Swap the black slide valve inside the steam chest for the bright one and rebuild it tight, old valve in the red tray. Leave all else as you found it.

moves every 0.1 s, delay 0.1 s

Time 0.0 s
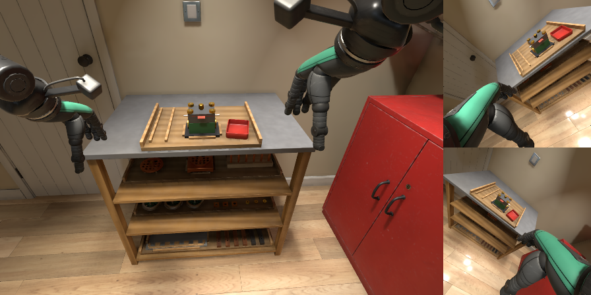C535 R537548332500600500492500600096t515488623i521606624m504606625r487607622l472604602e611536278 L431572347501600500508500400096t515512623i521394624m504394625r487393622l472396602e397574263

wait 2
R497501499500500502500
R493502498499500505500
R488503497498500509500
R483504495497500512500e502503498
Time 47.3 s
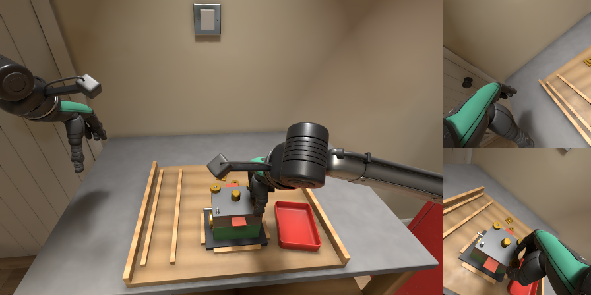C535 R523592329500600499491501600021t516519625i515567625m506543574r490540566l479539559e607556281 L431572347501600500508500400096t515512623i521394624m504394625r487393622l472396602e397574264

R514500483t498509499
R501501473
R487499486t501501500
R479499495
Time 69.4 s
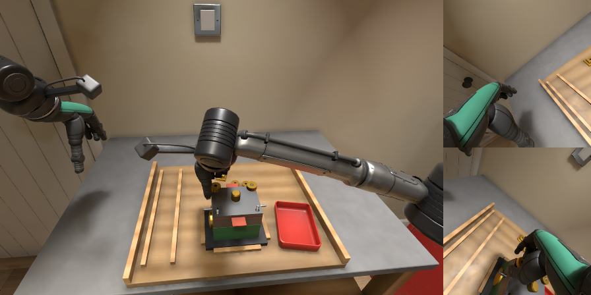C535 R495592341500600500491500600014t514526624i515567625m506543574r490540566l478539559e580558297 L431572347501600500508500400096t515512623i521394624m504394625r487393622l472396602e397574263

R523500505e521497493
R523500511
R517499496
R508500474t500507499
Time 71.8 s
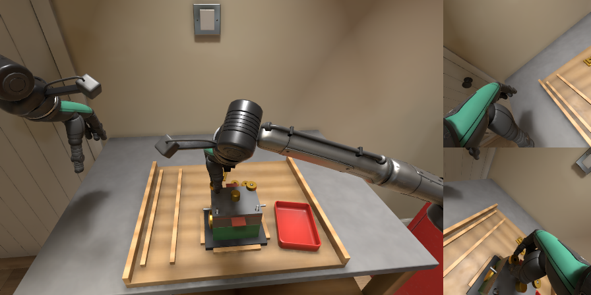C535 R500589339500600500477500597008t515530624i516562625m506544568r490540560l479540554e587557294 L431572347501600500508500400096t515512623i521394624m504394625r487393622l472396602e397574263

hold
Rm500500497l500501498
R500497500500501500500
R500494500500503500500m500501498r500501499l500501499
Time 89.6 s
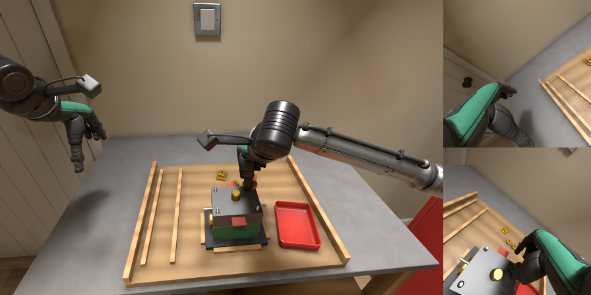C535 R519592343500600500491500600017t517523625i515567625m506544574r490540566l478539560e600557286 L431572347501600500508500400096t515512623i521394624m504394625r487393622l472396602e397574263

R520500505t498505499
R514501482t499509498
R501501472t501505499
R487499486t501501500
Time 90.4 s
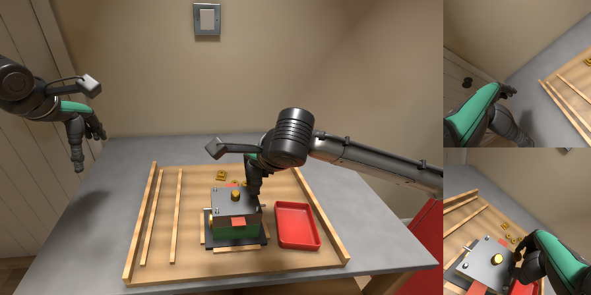C535 R517592336500600500491500600016t515526624i515572626m506544574r490540566l478539560e600557286 L431572347501600500508500400096t515512623i521394624m504394625r487393622l472396602e397574263

R499499527i500497499
R512500513
R521500504i500501500
R524500510t498501500
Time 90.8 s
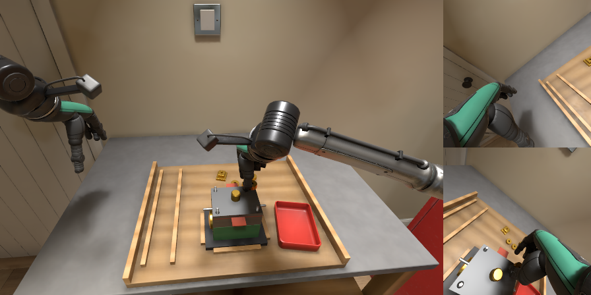C535 R518592343500600500491500600016t518523624i515567625m506544574r490540566l478539560e600557286 L431572347501600500508500400096t515512623i521394624m504394625r487393622l472396602e397574263

R521500505t496505500
R514500482t498510499
R501500473t500505499
R487499486t501501500e495499505
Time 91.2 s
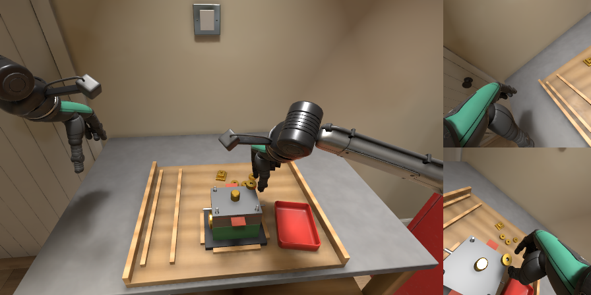C535 R525592340500600500491500600014t514526624i516568625m506544574r490540566l478539560e605557281 L431572347501600500508500400096t515512623i521394624m504394625r487393622l472396602e397574263

R482498502t501499500
R488497509i500499500
R496498507i500497500
hold
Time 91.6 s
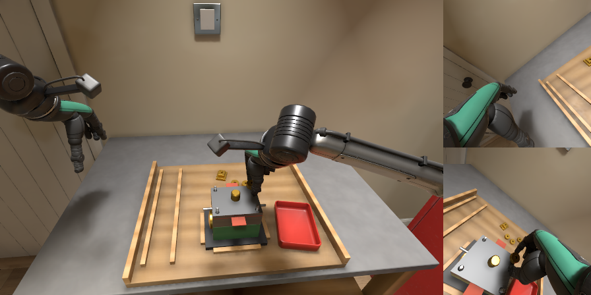C535 R520591341500600500491500600014t515526624i515568625m506544574r490540566l478539560e602556285 L431572347501600500508500400096t515512623i521394624m504394625r487393622l472396602e397574263

R501499500
Rt500502500i500498500
Rt500504500i500495500
Rt500504500i500495500
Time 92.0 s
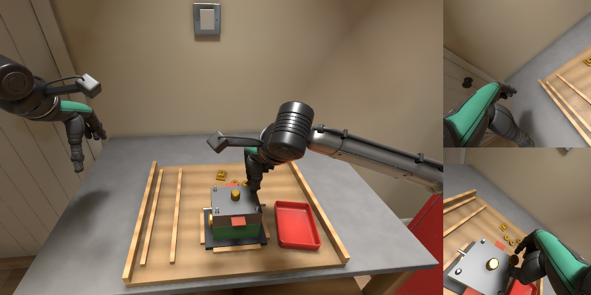C535 R520591341500600500491500600013t515527624i515567625m506544574r490540566l478539560e601556285 L431572347501600500508500400096t515512623i521394624m504394625r487393622l472396602e397574263

Rt500501500i500495500
Rt500502499i500498499
Rt501507498i501494498m500500499r500500498l500500499
Rt501512497i502490497m500500497r500500497l501500497
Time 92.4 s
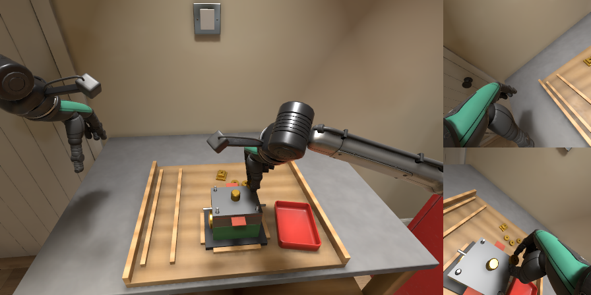C535 R520591341500600500491500600010t515528624i515563626m506544574r490540566l478539560e601556285 L431572347501600500508500400096t515512623i521394624m504394625r487393622l472396602e397574263

Rt501513497i502489497
R500499500500499500500m500500497r500500497l501501497
R500499500500494500500i501489497m500500497r500500497
R500498500500490500500m500500497r500500497l500500498
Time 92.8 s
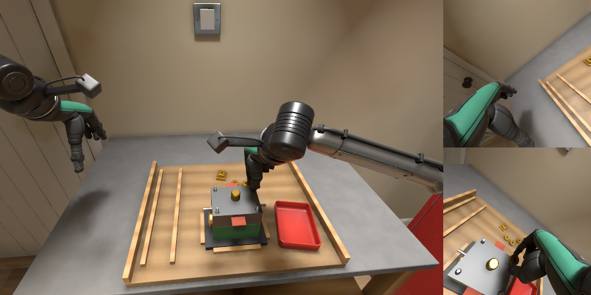C535 R520591341500600500489500599008t515530624i516562625m507544571r490540563l479540556e602556285 L431572347501600500508500400096t515512623i521394624m504394625r487393622l472396602e397574263

R500496500500490500500m500500497r500500497l500500498
R500495500500493500500
R500496500i502488496m500500497r500501497l500501498
hold
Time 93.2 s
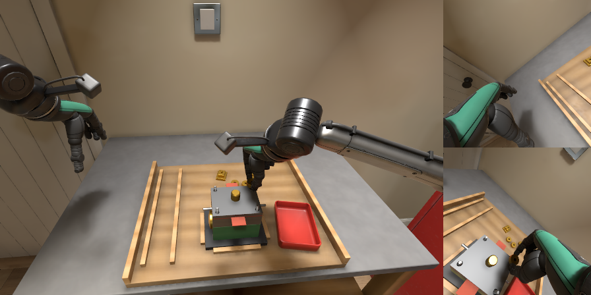C535 R520589341500600500477500597008t515530624i515562625m507544567r490540559l479540554e603556284 L431572347501600500508500400096t515512623i521394624m504394625r487393622l472396602e397574263

Rm500500497r500501498l500501498
hold
Rm500501498r499501498l500501498
R500496499500501500500
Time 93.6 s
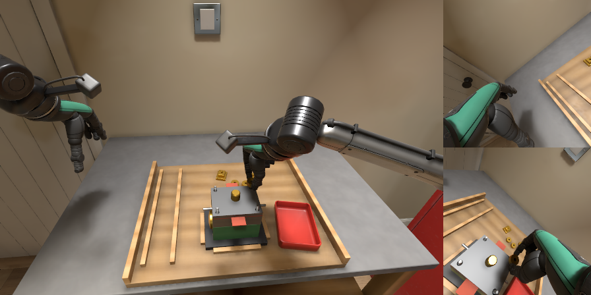C535 R520589341500600500477500597008t515530624i516562625m507544564r490542557l478541551e603555284 L431572347501600500508500400096t515512623i521394624m504394625r487393622l472396602e397574263

R499492500500503500500
R495488504500503500500
R489488510500503500500
R477497519500503500500
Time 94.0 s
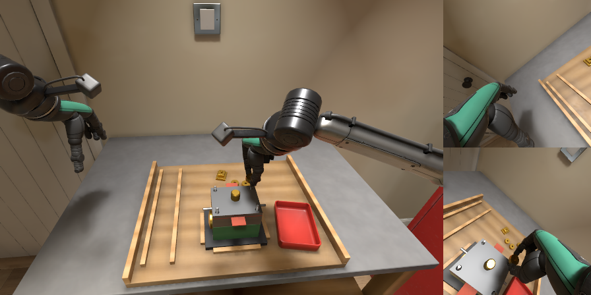C535 R518585343500600500481500598008t515530624i516562625m507545563r490542556l478542551e600554287 L431572347501600500508500400096t515512623i521394624m504394625r487393622l472396602e397574263

R468509527500503500500
R464521530500503500500
R466528529501504500500e463508516
R470536526501504500500e466510512
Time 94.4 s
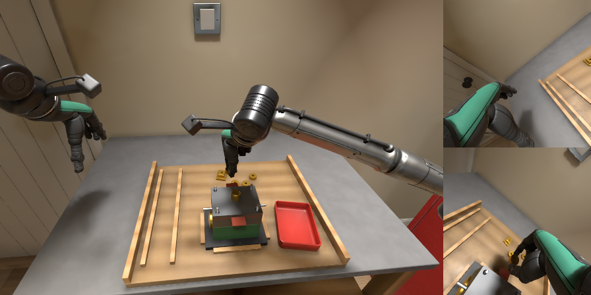C535 R505593354500600499486501599008t515530624i516562625m507545563r490542556l478542551e585557295 L431572347501600500508500400096t515512623i521394624m504394625r487393622l472396602e397574263

R473539523501503501500e468512508
R475541521501502500500
R477538519501502500500
R484532513
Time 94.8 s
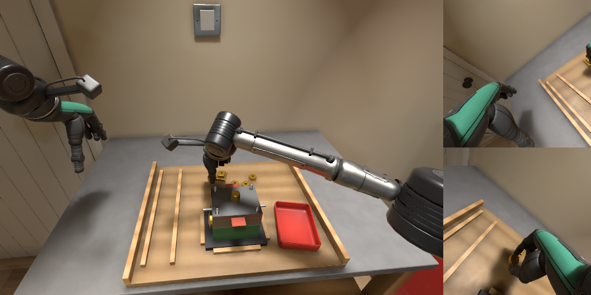C535 R494609364500600499490501599008t515530624i516562625m507545563r490542556l478542551e571563298 L431572347501600500508500400096t515512623i521394624m504394625r487393622l472396602e397574263

R492524507501501501500
R499516502
R500510500
hold
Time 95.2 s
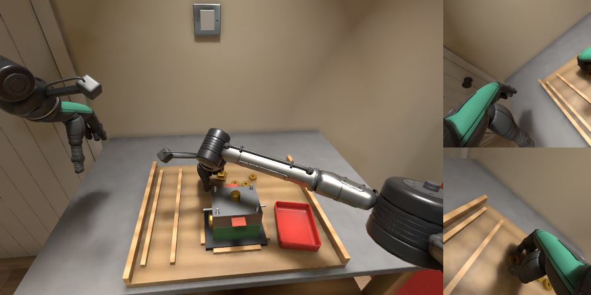C535 R492616366500600500491500600008t515530624i516562625m507545563r490542556l478542551e568566297 L431572347501600500508500400096t515512623i521394624m504394625r487393622l472396602e397574263

Rt501509498i501492498r500501500
Rt500503499i500497499
Rt500499500i500501500r500499500
Rt500499500i500501500r500499500
Rt500498500i500502500
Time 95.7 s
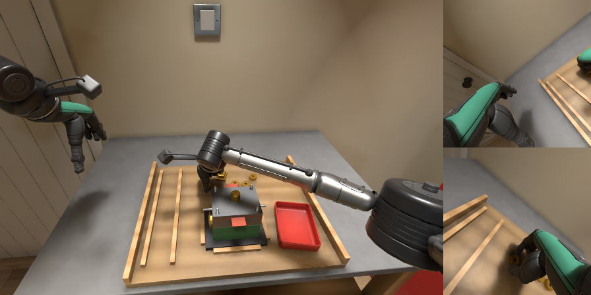C535 R492617366500600500490500600011t515528624i515564625m507545563r490542556l478542551e568566297 L431572347501600500508500400096t515512623i521394624m504394625r487393622l472396602e397574263

Rt500498500i500502500
Rt500494500i500506500m500500502r500500501l500499501
Rt500496500i500506500m500501504r500499504l501497503
Rm500500506r500499507l500499504
Rm500500506r500499506l500499503
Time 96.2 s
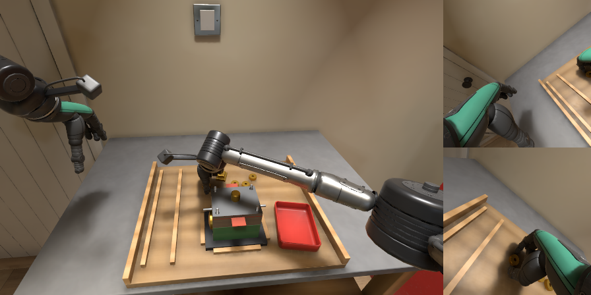C535 R492617366500600500490500600019t515523624i515570625m507545567r490540560l478540553e568566297 L431572347501600500508500400096t515512623i521394624m504394625r487393622l472396602e397574263

Rm499499505l501500505
R500499499m499499504r500500502l501499504
R500498499m500500502r500500502l501500504
Rm500500502r500500502
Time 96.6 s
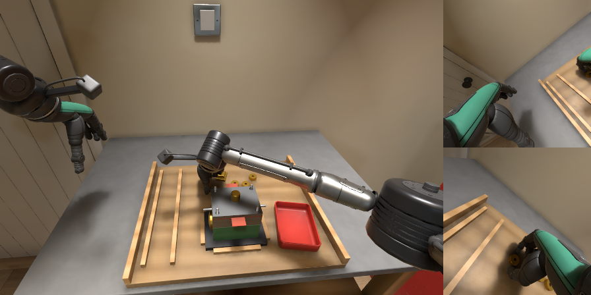C535 R492616365500600500490500600019t515523624i516571625m506544573r490540564l479539558e569566297 L431572347501600500508500400096t515512623i521394624m504394625r487393622l472396602e397574263

Rr500500502l500500501
Rm500499501
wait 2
Lr500502500
Li501500500m501500500r500520501l501508504
Li502500500r501551487l503537506
Li502500500m502500500r502562457l507561486
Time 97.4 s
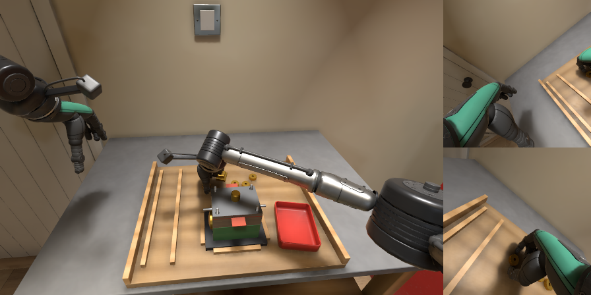C535 R492616366500600500491500600019t515523624i516571625m506543574r490540566l479539559e569566297 L431572347501600500508500400096t515512623i522395624m505394625r488407623l473401605e397574263

Lr502541448l506553460
Lr502514463l504526456
Lr501501487l500503474
Ll500500492
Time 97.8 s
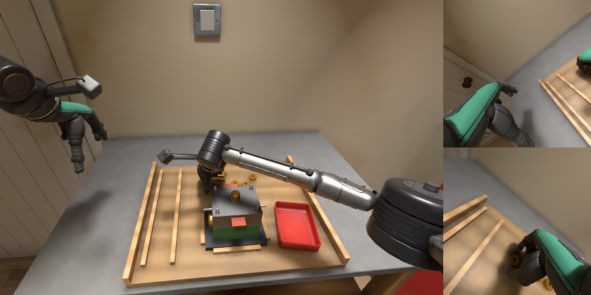C535 R492616366500600500490500600019t515523624i516571625m506543574r490540566l479539559e569566297 L431572347501600500508500400096t515512623i523394624m506394625r490460570l479462567e397574263

R501498500 L501500500t500498501i501506501m500503500r500500496l500499495
R501489500 L508500498t500492501i501511501m500508500
R503479499 L517501496t500489501i500514501m500512500
R513474497 L527502495t500488501i500512500m500512500
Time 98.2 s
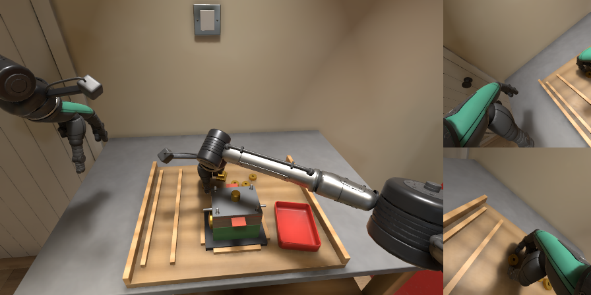C535 R492613366500600500490500600019t515523624i516571625m506543574r490540566l479539559e569564297 L433572346501600500509500400090t515507624i524404626m506399625r490460566l478461560e398574264

R525475494e525488498 L534503494t500488500i500511500m500512500
R536474491e535487495 L539504493t500488500i500511500m500512500
R542473489 L540504492t500488500i500512500m500512500
R546475488 L539505492t500488500i500511500m500512500
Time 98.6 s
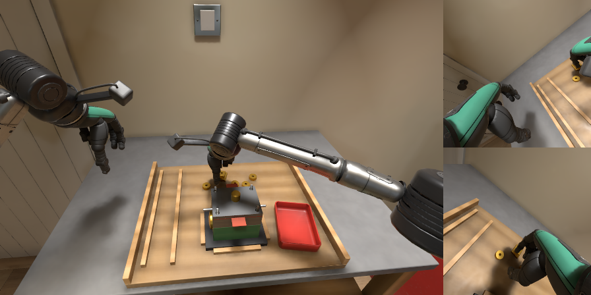C535 R503602363499600500491500600019t515523624i516571625m506543574r490540566l479539559e583560295 L447574344500600500509500400060t515492624i524419626m506415625r490460566l478461560e404576268

R548476488 L539504492t500489500i500505500m500511500
R549480488 L539504492t500492500i500504500m500505500
R550484487 L540503492t500498500m500503500
R551486487e539488473 L540504493t500499500i500503500m500502500
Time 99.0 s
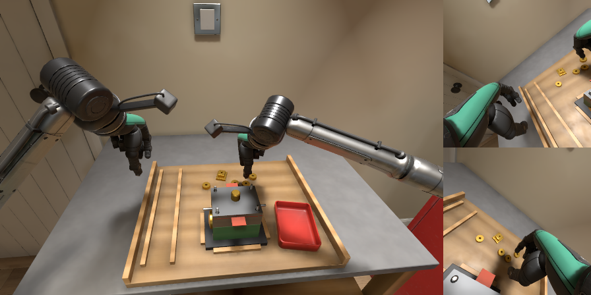C535 R523593358499600500491500600019t515523624i516571625m506543574r490540566l479539559e600557286 L463576341500600500509500400038t515480625i524427626m506427625r490460566l478461560e413578273

R552488487 L539505493500499500500t500491498i499506499m500506499r500499498l501500498
R551487487 L539504492t500499500i500499500m500501500r500499500l501500500
R551488487 L539504492i500498500m500499500r500500501
R551488487 L539504492
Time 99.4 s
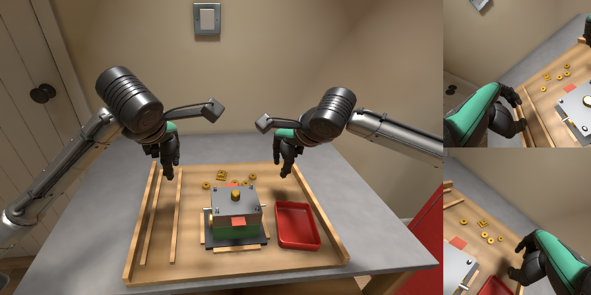C535 R542589353499600500491500600019t515523624i516571625m506543574r490540566l479539559e611553276 L477577338500600500510500400029t515475624i523431625m506431625r490460565l479461559e420579277

R551488487 L539505493e524498509
R551487487 L539504493e522494510
R551487487 L538504493e518487512
R549489487 L537504492e514483513
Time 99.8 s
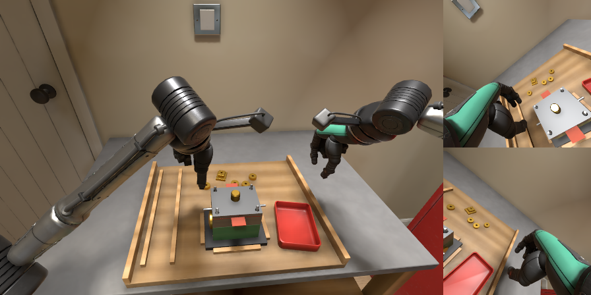C535 R566583347500600500491500600019t515523624i516571625m506543574r490540566l479539559e625546256 L496580335500600500510500400035t515478625i524428625m506428625r490460566l479461560e432576282

R546489489 L535504493e512480513
R537491491 L528503495e510481510
R526493494 L520502496e507484507
R513496497 L511501498e503491504
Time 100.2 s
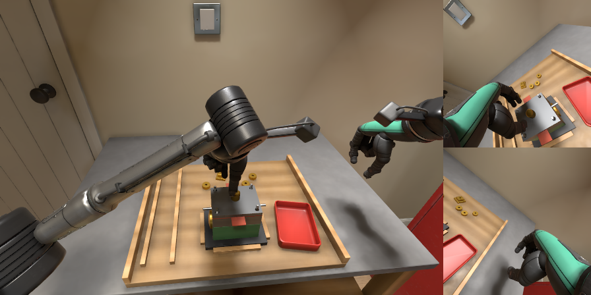C535 R582579343499600500491500600019t515523624i516571625m506543574r490540566l479539559e628542246 L508581332499600500510500400035t515479625i524428625m506428625r490460566l479461560e436570286

R504499499
hold
hold
hold
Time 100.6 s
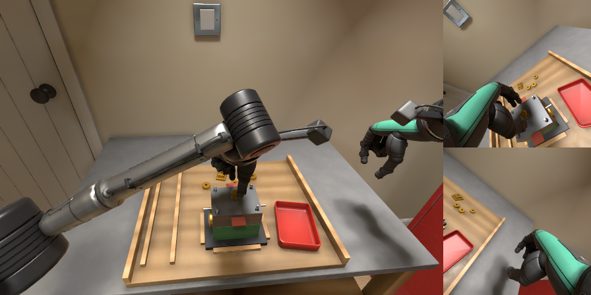C535 R585579342500600500491500600019t515523624i516571625m506543574r490540566l479539559e629541244 L511582332500600500510500400035t515479625i524428625m506428625r490460566l479461560e437568287

hold
L497506499e493498500
L495513499e488495500
L496517500e487493500
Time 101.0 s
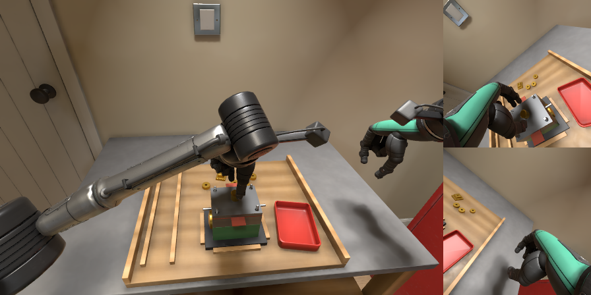C535 R585579342500600500491500600019t515523624i516571625m506543574r490540566l479539559e628541244 L510584332500600500510500400035t515479625i524428625m506428625r490460566l479461560e434567287

L498516500e490493500
L499513499e494497500
L500509499e497501499
L500505500e499502499
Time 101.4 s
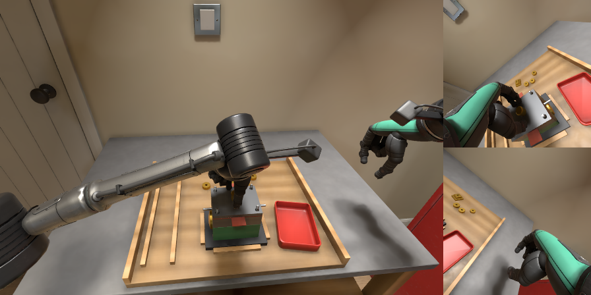C535 R585579342500600500491500600019t515523624i516571625m506543574r490540566l479539559e628541244 L509590332500600500510500400035t515479625i524428625m506428625r490460566l479461560e431566287

hold
hold
Lt500496500i500503500m500503500
Lt500494500i500505500m500505500
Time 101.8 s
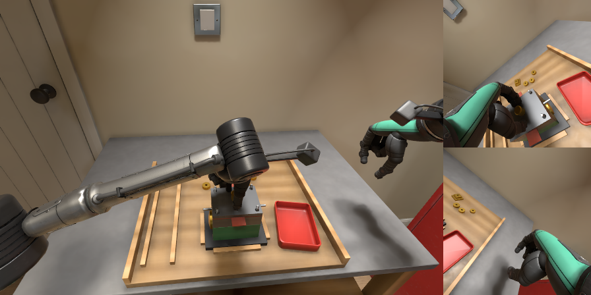C535 R585579342500600500491500600019t515523624i516571625m506543574r490540566l479539559e629541244 L509590332500600500510500400034t515478625i524429625m506429625r490460566l479461560e431566287

Li500505500
Lt500495500i500505500m500505500
Lt500495500i500505500m500505500
Lt500495500i500505500m500505500
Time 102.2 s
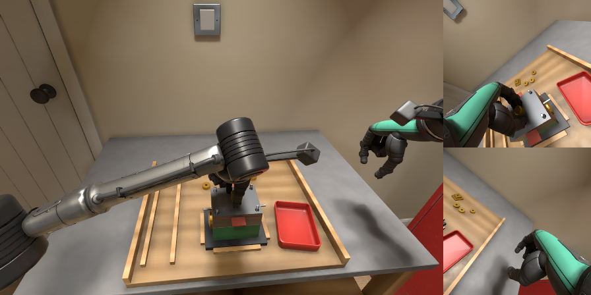C535 R585579342500600500491500600019t515523624i516571625m506543574r490540566l479539559e629541244 L509590332500600500510500400020t515471625i524435626m506435625r490460566l479461560e431566287

Lt500496500i500505500m500505500
Lt500495500i500506500m500505500
Lt499500500i500501500m500505500
Li500500499m500505500
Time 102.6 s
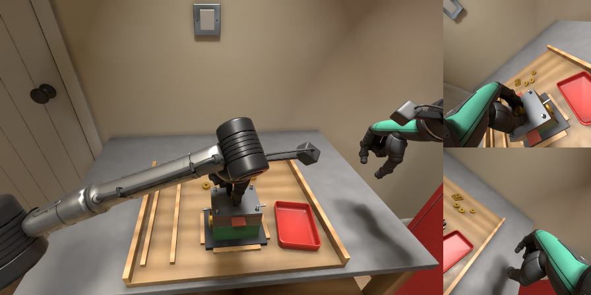C535 R585579342500600500491500600019t515523624i516571625m506543574r490540566l479539559e629541244 L509590332500600500510500400014t515469625i524438626m506441626r490460566l479461560e431566287

Lt500492498i499506498m500502499r500500499
Lt502483495i499510497m500504497r500500497l500500498
Lt502480494i498511497m500506496
Lt502482494r500500497l501500497
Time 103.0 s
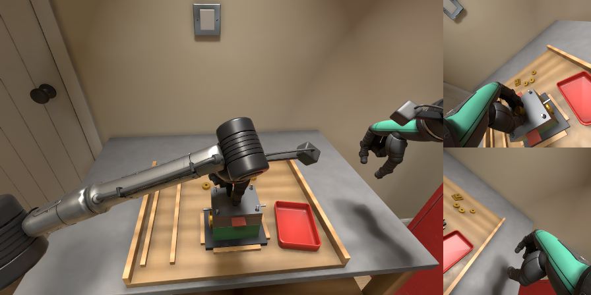C535 R585579342500600500491500600019t515523624i516571625m506543574r490540566l479539559e629541244 L509590332500600500510500400011t515467625i525439626m506442625r490460564l479461558e431566287

Lr500500497
Lr500500497l501500498
Lr500500497l500500498
L500499500
L500497500500499500500r500500497l500500498
L500495500
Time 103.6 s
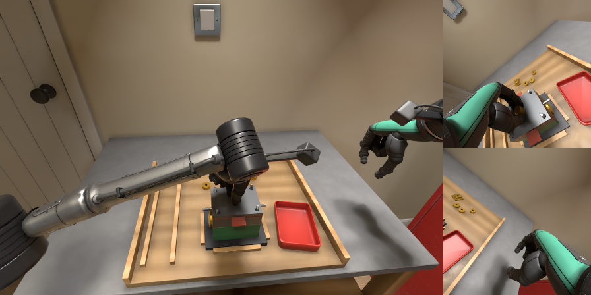C535 R585579342500600500491500600019t515523624i516571625m506543574r490540566l479539559e629541244 L509590332500600500510500400011t515467625i524439626m506442625r491460560l479461555e432566287

L500492500t503482494i498512496r499499498l500499498
L500489500t503480493i498513496m499507497l500499498
L500487499t503478491i497514495m499508496e500490503
L500486500t503477491i497515495m500508496r500499499l500499499e499487504
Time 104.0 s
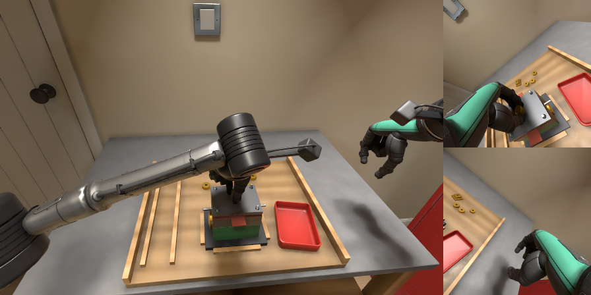C535 R585579342500600500491500600019t515523624i516571625m506543574r490540566l479539559e629541244 L509588332500600500511500401010t515466625i525439626m506443625r490460557l479460552e432564288

L500485500r500499499l500499499e499485504
L498485500r500499499e497486503
L486485499e487491499
L472489499e475496495
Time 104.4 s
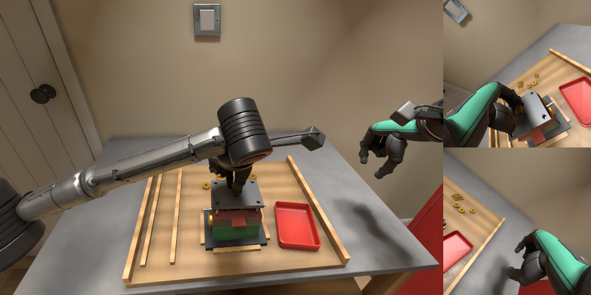C535 R585579342500600500491500600019t515523624i516571625m506543574r490540566l479539559e628541244 L509583332500600500511500401009t515466624i525439626m506443624r490459557l478459551e431560289

L457494499i496515494r500498499
L449499498
L447506498
L451516498
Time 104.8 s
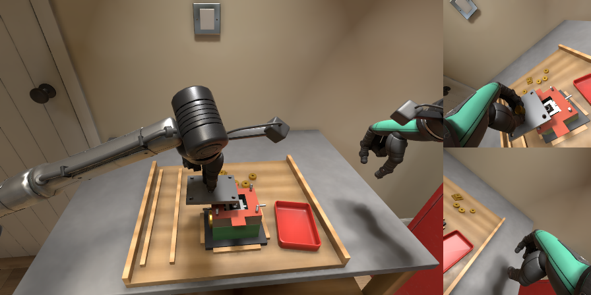C535 R585579342500600500491500600019t515523624i516571625m506543574r490540566l479539559e629541244 L491581331500600500511500401010t515466624i525439626m506443624r490457556l478459551e413561281

L459529498
L466539498e468511471
L473544498e476515473
L478542499500501500500e482516475
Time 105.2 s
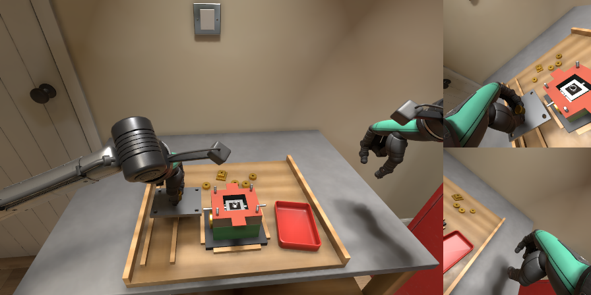C535 R585579342500600500491500600019t515523624i516571625m506543574r490540566l479539559e629541244 L476593331500600500511500401010t515466624i525439626m506443624r490457556l478459551e402564273

L486534498e489513483
L493523499
L498514499
L500507500
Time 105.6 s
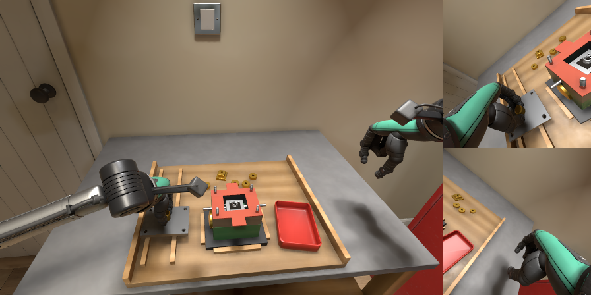C535 R585578342500600500491500600019t515523624i516571625m506543574r490540566l479539559e629541244 L469608331500600500510500400010t515466624i525439626m506443624r490457556l478459551e396570264

L500502499
L500501499t503482494i497512496m499505498
Lt501494498i499504499m500502499
Lt500501500i500499500m500499500
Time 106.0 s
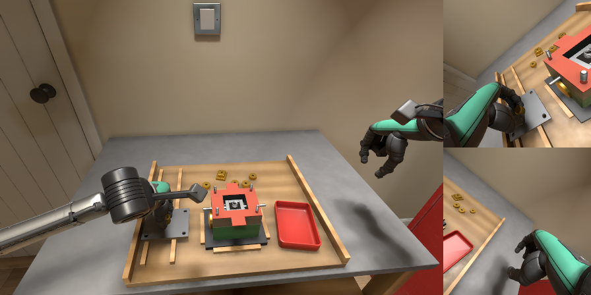C535 R585578342500600500491500600019t515523624i516571625m506543574r490540566l479539559e629541244 L469610331500600501510501400010t515466624i524439626m506443624r490457556l478459551e396570264

Lt500501500i500499500m501498500
Lt500501500i500498500m500498500
Lt500502500i500498500m500497500
Lt500505499i500495499m500493500r500501501l500501501
